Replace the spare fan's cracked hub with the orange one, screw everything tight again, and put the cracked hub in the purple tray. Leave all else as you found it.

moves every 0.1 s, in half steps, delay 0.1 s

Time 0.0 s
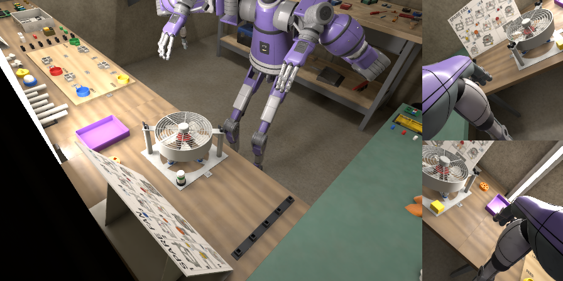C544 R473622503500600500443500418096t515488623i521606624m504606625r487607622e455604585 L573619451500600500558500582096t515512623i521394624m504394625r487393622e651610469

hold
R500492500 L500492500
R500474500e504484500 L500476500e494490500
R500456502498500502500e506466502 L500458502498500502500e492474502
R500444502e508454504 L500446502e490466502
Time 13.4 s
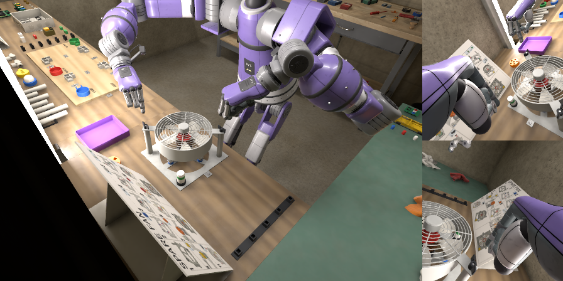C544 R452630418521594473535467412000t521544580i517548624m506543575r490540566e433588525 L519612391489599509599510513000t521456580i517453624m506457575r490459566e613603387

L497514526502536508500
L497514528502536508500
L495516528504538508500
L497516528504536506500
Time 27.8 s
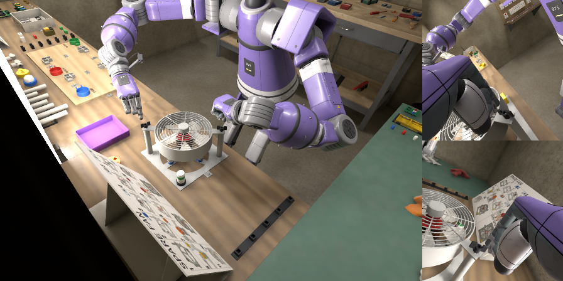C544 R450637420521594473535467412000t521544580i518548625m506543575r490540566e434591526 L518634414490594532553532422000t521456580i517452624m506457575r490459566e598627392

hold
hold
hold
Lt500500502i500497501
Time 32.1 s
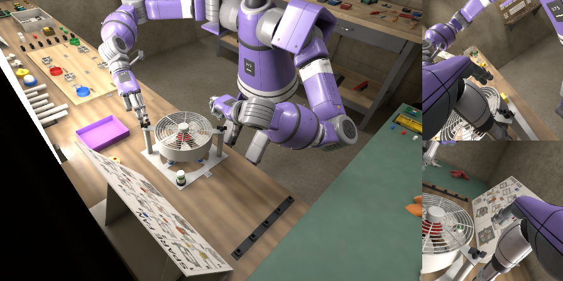C544 R451635420521594473535467412096t515488623i523602626m506606625r490540566e434590526 L518634414489594532553533422096t515512623i524394624m506394625r490459566e598627392

R508516494519490517500t500515502i500492500m500488501 L498510506486528501500t500485501i500511501m500511500
R510518492523486521500t500515501i500492499m500488500 L496512506482534501500t500485501i500512501m500513500
R510520492523486521500t500511500m500489500e504470450 L496512506482534499500t500487500i500512500m500512500
R512520491521486521500t500509500i500493499m500489500e506470450 L496512506482534499500t500487500i500512500m500512500e461486486
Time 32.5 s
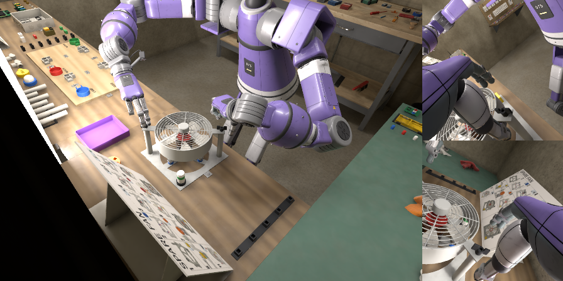C544 R452638419511598486544483412076t515503625i523593626m506595625r490540566e434585517 L518637415494597524537525411076t515497624i523406625m506406625r490459566e590627390

R510522494521486519500t500512500i500489500m500488500e508476452 L496512506482534501500t500486500i500511500m500512500e467476480
R508528496515490513500t500512500i500487501m500488500 L496512506482534501500t500486500i500512500m500512500e471474479
R504526498508494508500t500510500i500488500m500488500 L496512508482536501500t500489500i500512500m500512500e471470477
R502518500t500509500i500488500m500488500 L496512508482536501500t500491500i500512500m500512500e473464477
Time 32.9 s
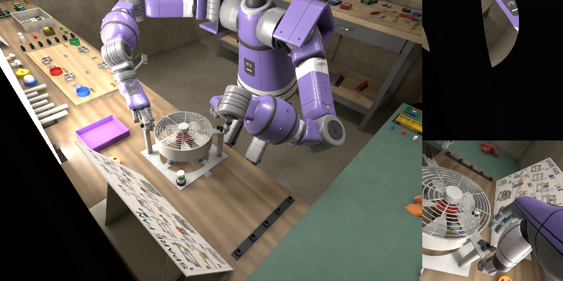C544 R453643418501600499552498415053t515514625i523583626m506582626r490540566e435582510 L517639415498599514517514402050t515483624i523418626m506418625r490459566e585623387

Rt500509500i500488500m500489500 L498514508482532501500t500502500i500501500m500501500e477464479
Rt500502499i500497499m500498499 L498520504486524501500t500496499i500502499m500502499r500500499e485472487
R502500500t500500499i500498500m500498500 L500526504492516500500t499500500i500503500m500502500r500501500e492488494
Rt500500499i500498500m500499500 L500518502t500497500
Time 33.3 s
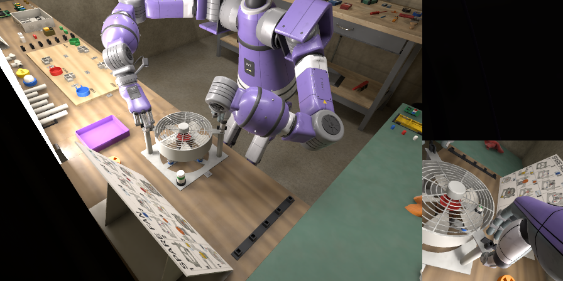C544 R453645418500600500553500415031t515524625i523569626m506570625r490540566e435583509 L517642416500600501494501400037t515478624i524426625m506426625r490459566e580617383

Rt500507499i500495499m500495499r500500499 Lt500498500i500504500m500504500
Rt500500501i500498500m500498500r499500500 Lt500499500i500501500m500501500
Rt500503501i500497500m500496500 Lt500494499i500503499m500503499r500499498
Rt500502501i500497501m500496501r500500501 Lt500497500i500505500m500504500r500499500
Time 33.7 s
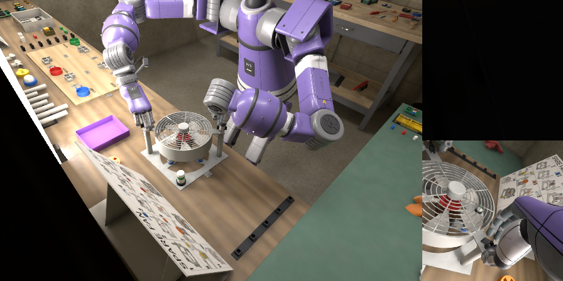C544 R453645418500600500553500415026t515526624i523567625m506567625r490540566e435583509 L517645417500600500491500400029t515475624i523431625m506430625r490460566e580617383

Rt500505500i500495500m500495500 Lt500497500i500504500
Rt500506500i500495500m500495500 Lt500498501i500503501m500503501
Rt500506500i500494500m500494500 Lt500497500i500504500m500504500
Rt500505500i500495500m500495500 Lt500497500i500505500m500504500
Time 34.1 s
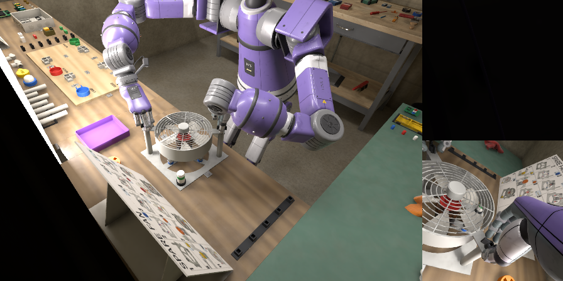C544 R453645418500600500553500415018t515529625i523563625m506563625r490540566e435583509 L517645417500600501491500400021t515471624i523435625m506434625r490459566e580617383

Rt500505500i500494500m500495500 Lt500495500i500506500m500505500
Rt500500499i500494500m500494500 Li500505500m500504500
Ri500494500m500495500 Lt500498500i500505500m500505500
Ri500499499m500494499 Lt500501500i500506500m500505500
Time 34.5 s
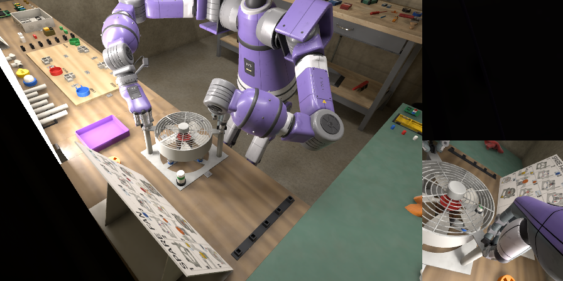C544 R453645418500600500553500415008t515532625i524556626m506556626r490540566e435583509 L517645417500600500491500400011t515467625i524442626m506440625r490459566e580617383

Rt500509498i500498498m500499498r500500499 Li500506500m500505500
Rt501515497i499496498m500498498r500500497 Li500501499m500505500
Rt501517495i499494498m500497497 Lm500505500
Rt501512497i499495499m500496498r500500497 Lt500495499i499504499m500501500
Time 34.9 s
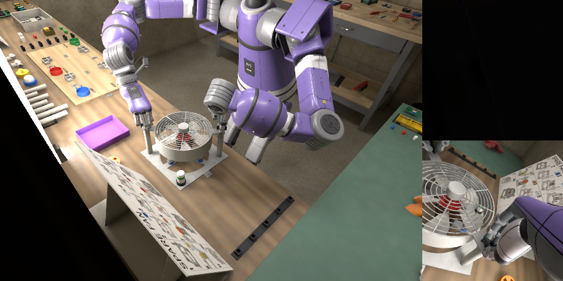C544 R453645418500600500553500415007t515533624i524555625m506555625r490540565e435583509 L517645417500600501491501400009t515469625i524446626m506445625r490459566e580617383

Ri498494498m500495498r500500497 Lt501490497i499507498m500502498r500500498
Rr500500497 Lr500500497
R500500498500498500500t501512497r500500497 L500500498500498500500t501490497i498507498m500504498
R500500500500490500500r500500497 L500500498500488500500t501490497i498507498r500500497
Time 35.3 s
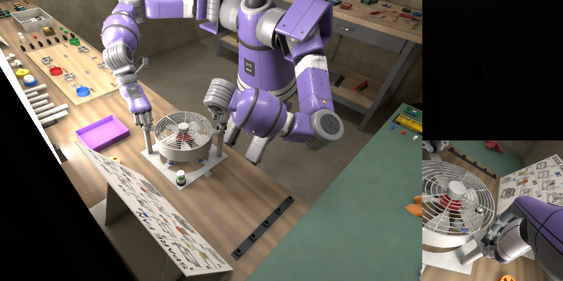C544 R453645418500600500553500415006t515534624i524555626m507555625r490541561e435583509 L517645417500600501491500400006t515467624i524446626m506446625r490459564e580617383

R500498500500480500500t501513496 L500498500500478500500m499504498r500500497
R500494498500474500500i499493497r500501497 L500496500500474500500i498509497
R500492498500472500500m499495497 L500492498500474500500t502488497m499505497r500500497
R500484500500472500500t501514495 L500484498500474500500t502491498i498508497m500503498
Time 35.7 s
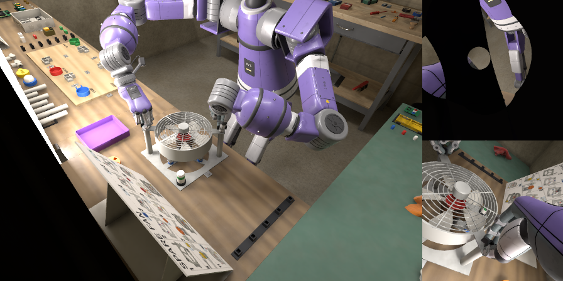C544 R453644418500600500563500422006t515534625i524555626m507555625r490541558e435584507 L517644417500600500504500400005t514467624i524446626m506447625r490459561e583616383

R500478500500474500500i498492497m499494497r500501499 L500478500500474500500m500503499r500499497
R500484500500484500500t502514495 L502484500500484500500m500502499
Rr500501499 Lt503490497r500499498
hold
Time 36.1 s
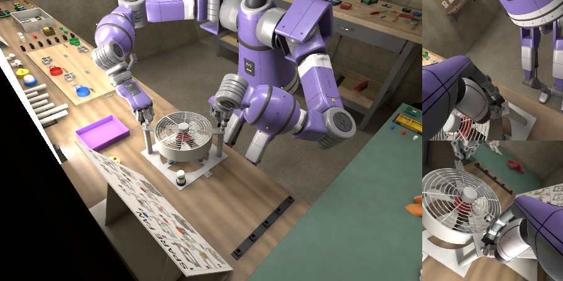C544 R453641418500600500575500434005t515535624i524555625m506555625r490542556e436585504 L517641416500600500521500402005t514467624i524447626m506447624r490459558e587614383

Lr499499499
hold
hold
R499490518 L516490491500506500500i497509496r500499499
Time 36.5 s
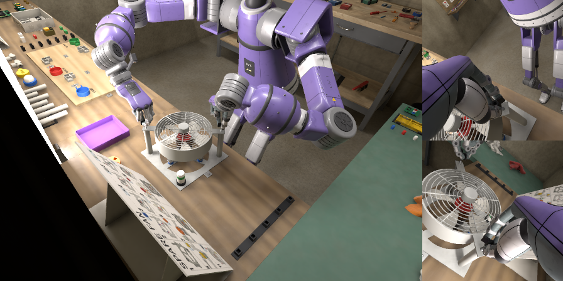C544 R453641418500600500576500435005t516535624i524555626m506555625r490543556e436585504 L517641416500600500521500402005t515466624i525446626m506447624r489457556e587614383

R496482538e492482536 L533482478500514500500
R491482565 L552486465500526500500
R488496583 L562500459500532498500m500501500
R485518595 L560522461500536498500
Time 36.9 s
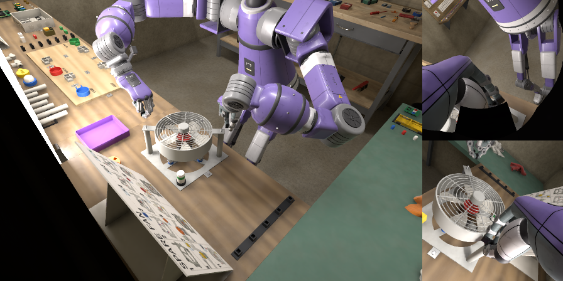C544 R452638428500600500575500434005t516535624i524555626m506555625r490543556e434583512 L525638411499600500508500400005t515467624i524446626m506447624r490457555e591612383

R486536591 L550542467500540498500t503488496i498510496m500502499
R491566563e501522552 L531566480500540500500t503487496i497511496m500503499
R494592532e501530520 L515582489500538500500t503486496i497512496e492512502
R496606510502498502500 L504594494498538500500e482518501
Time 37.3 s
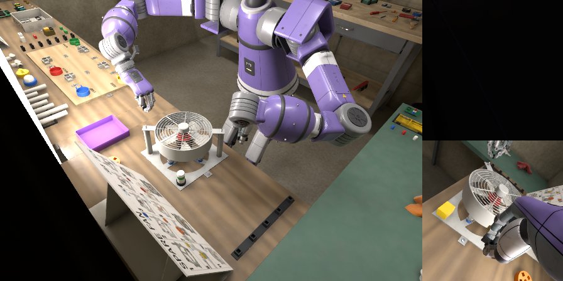C544 R450648444500600500575500434005t516535624i524555626m506555625r490543556e434586528 L534648406500600501480501402005t515466624i524446626m506447625r490457555e596612384

R500606502 L500598496498538500500i497512495e474528505
R500592500 L500592502500532500500
R500584502 L500584502500524500500
R500568500 L500570502498514500500
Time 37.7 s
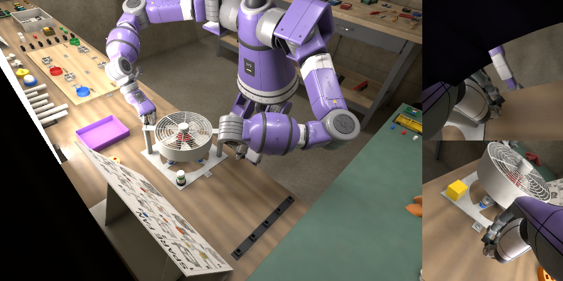C544 R449669444500600501576501435005t516535624i524555626m506555625r490543556e434594526 L534668405500600501457501410004t514466624i524447626m506447625r490457555e592617385

R500548498t501514496i497490497 L500550500
R500526500 L500526500
Lt504491498i497509497m500501500
L500502500
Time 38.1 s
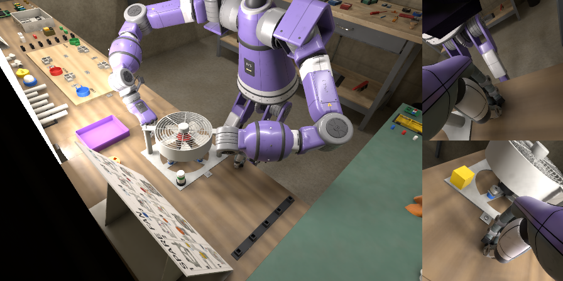C544 R450677444500600500576501435005t515535625i523555626m505554625r490543556e435600524 L534677405500600500453500412005t514467624i524447626m506447625r490457555e590622387

hold
Rt501511496i499493497m500496498 Lt503492498i499507497m500500499
Rt500504499i500498499m500499499 Lt501497499i500502499m500500499
Rt500499500i500501500m500501500 Lt500500499i500499500m500499500
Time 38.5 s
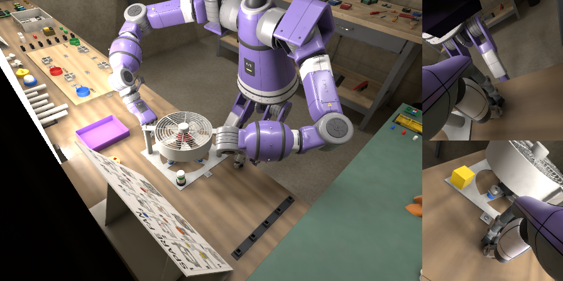C544 R450677444500600500576500435005t515534624i524555626m505554625r490543556e435600524 L534677405500600500453500412005t515467625i524447626m506447625r490457555e590622387

Rt500499500i499502500m500501500 Lt500501500i499498500m500498501
Rt500498500i499502500m500502500 Lt500502500i499498500m500497501
Rt500498500i500503500m500502500 Lt500502500i500497500m500497500
Rt500494500i500507500m500506500r500499502 L500500500t500505500i500492500m500493500r500501502
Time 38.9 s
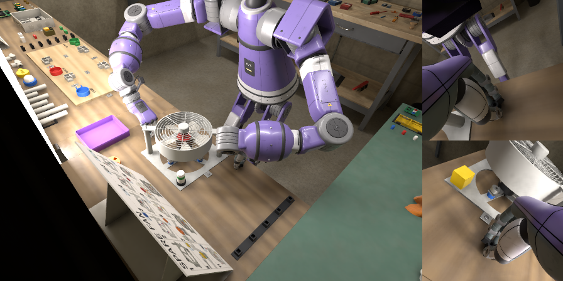C544 R450677444500600500576501435009t515533624i523556626m505557625r490543556e435600524 L534677405500600500453500412010t514470625i523445626m506445625r490457555e590622387

Ri500509500m500506500r500499505 Li500489500m500493500r500501505
Rt500494500i500509500r500497506 Lt501502500i500489499r500501505
Ri501507500m501502500r500498506 Lt501499500i500493499r500501505
R500498500r500499505 L500496500t500497500i500499500r500501505
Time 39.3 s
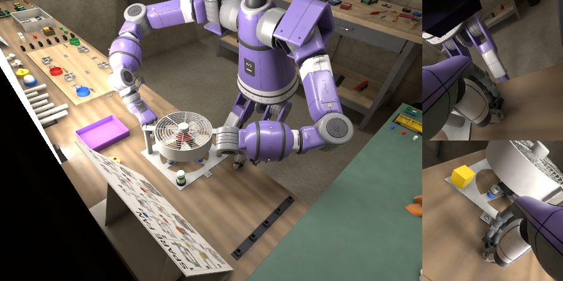C544 R450677444499600500576501435019t515529624i523564625m505563625r490540561e435600524 L534677405500600500453500412022t515474625i523434625m506438625r490458560e590622387

R500474500t500503500i501501500m501499500r500500504 L500476500t500496500i500503501r500501504
R500450500500502500500t501506499i500498499m500498499e495470512 L500450500t500502500i500499501m500495500r500501504e501474488
R500438500498512500500t500504500i500498500m500501500e495462520 L500428500500496500500t500509500i500492500m500489500e503462482
R502440500500522500500t500496500i500502500m500505500e495462526 L500412500500490500500t500511500i500489500m500488500e507448478
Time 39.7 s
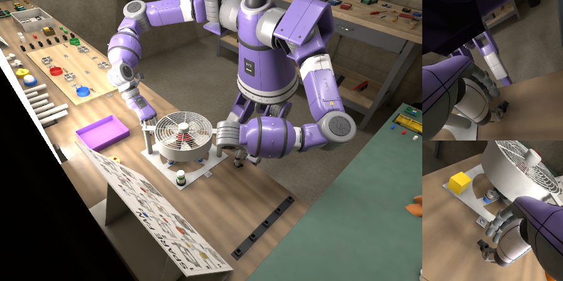C544 R450671444499600500575501434017t515531624i524565625m506562625r490540566e435598525 L534670405500600500454500411022t515472625i523434626m506435625r490459565e591619386

R500450502500530498500t500491501i500505501m500509501e497468530 L500406500500486500500e509448480
R500454500500536498500 L498400500502482500500t500504500e507454484
R500458500500538500500t500495500i500503500 L488400503502478498500e497464486
R500458500500538500500 L474402505500476498500
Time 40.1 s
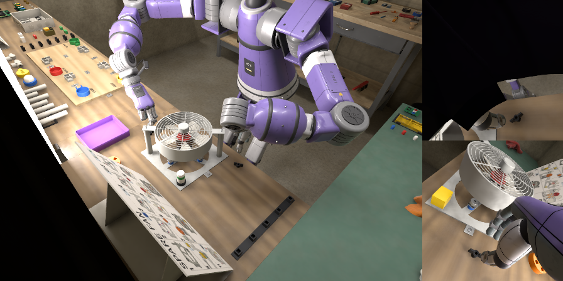C544 R450660444500600500558500419031t515524624i524570625m506570625r490540566e434590531 L534650405500600500464500407042t515481625i523424626m506425625r490459566e593609382

R500460500500538500500 L447422513500476500500
R500460500500540498500 L423444518502476500500
R500460500500540498500 L405468523502476500500
R500460500500540500500 L397486525500478500500
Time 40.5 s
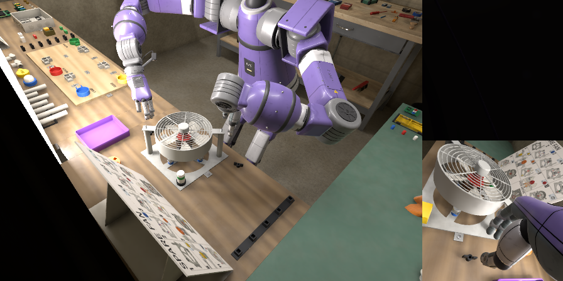C544 R450652444500600500533500406033t515523624i524570625m506571626r490540566e434584537 L522635408501600500481500402042t515482625i523424626m506425625r490459566e585605379

R500462502500540500500 L397494525500480500500
R500464504500540500500 L397496525500480502500
R498466506500540498500 L395496525500478502500e416494512
R496470508500538498500 L401500525498480502500
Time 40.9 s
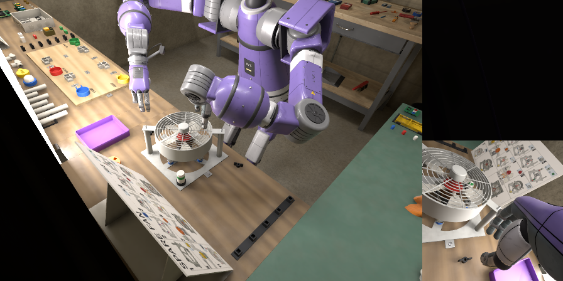C544 R449644445499600500505500400033t515523624i524570625m506571626r490540566e435581540 L500633413501600501496501400042t515482625i523424626m506425625r490459566e566607381

R496470510500540500500 L421516520498484502500
R497470514500540500500 L445532515500490502500
R495472518500540500500e505486512 L472528505500494502500
R491474522500538500500 L492512500
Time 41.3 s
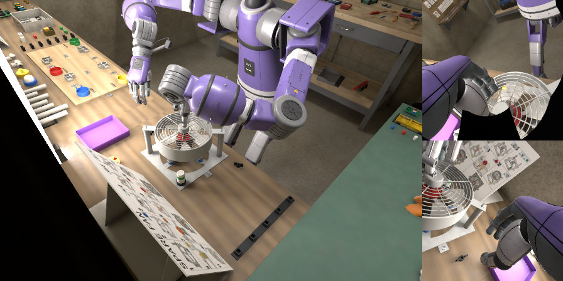C544 R449638447499600500477500403033t515523624i524570625m506571626r490540566e436579543 L486637417501600500506500400042t515482625i523424626m506425625r490459566e553607384

R489478527500538500500
R489484529500536498500
R493490520500524500500
hold
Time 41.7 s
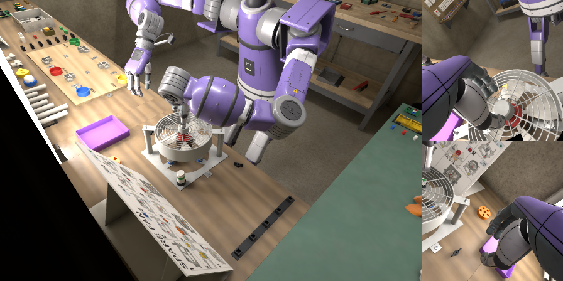C544 R446633453500600499452499412033t515523624i524570625m506571626r490540566e437577547 L485638417500600500506500400042t515482625i523424626m506425625r490459566e553608384

hold
hold
hold
hold
Le502478492
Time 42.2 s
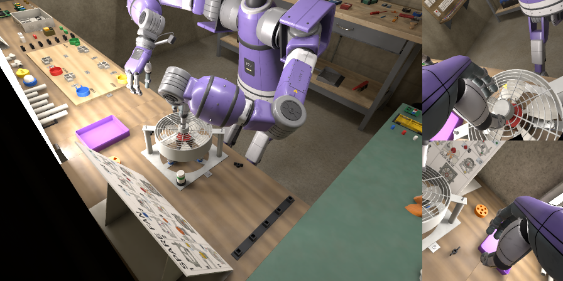C544 R446633453499600500451499413033t515523624i524570625m506571626r490540566e437577547 L485638417500600500506500400042t515482625i523424626m506425625r490459566e553608384

Le505458484
Le507448482
Le505446486
L500498500500500500500e503444488
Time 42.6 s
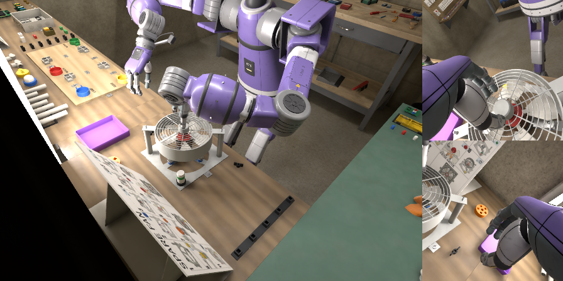C544 R446633453499600500451499413033t515523624i524570625m506571626r490540566e437578547 L485638417500600500506500400042t515482625i523424626m506425625r490459566e554601382

R500500500 Le502446492
Le500452494
hold
hold
